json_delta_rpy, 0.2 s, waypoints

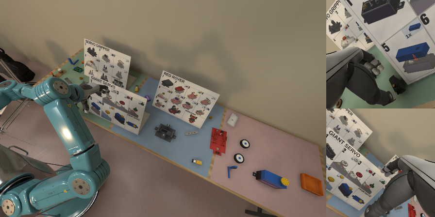R 516 -252 421, 0 0 -100, 100 0 0, 96, tips 15 -12 123, 21 106 124, 4 106 125. L 560 51 97, -1 0 -100, -97 -25 1, 56, tips 15 -12 124, 21 -82 125, 4 -83 125. Base. Camera 333 -629 949, 49 17 -86, 46 -89 9

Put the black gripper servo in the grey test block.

{"right": {"position": {"x": -0.3, "y": -0.1, "z": 0.3}, "thumb": {"thumb_x": 0.0, "thumb_y": 0.1, "thumb_z": 0.0}}, "left": {"position": {"x": 8.1, "y": 3.1, "z": -26.0}, "rotation": {"roll": 0.0, "pitch": -0.5, "yaw": 0.5}, "grip": 0.59, "thumb": {"thumb_x": 0.1, "thumb_y": 0.7, "thumb_z": 0.3}, "index": {"index_x": 0.0, "index_y": -0.3, "index_z": -0.3}, "middle": {"middle_x": 0.0, "middle_y": -0.2, "middle_z": 0.0}}, "base": {"forward": -0.2, "left": -0.2, "turn_left": 0.0}}
